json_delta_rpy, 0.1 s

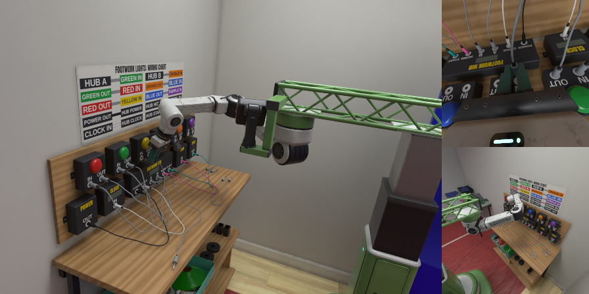R 895 85 257, 42 0 -91, -1 100 0, 14. Base. Camera 210 1095 753, 32 -89 -33, -92 -37 9

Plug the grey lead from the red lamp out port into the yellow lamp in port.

{"arm": {"position": {"x": 2.7, "y": -0.3, "z": -0.1}, "grip": 0.00}}
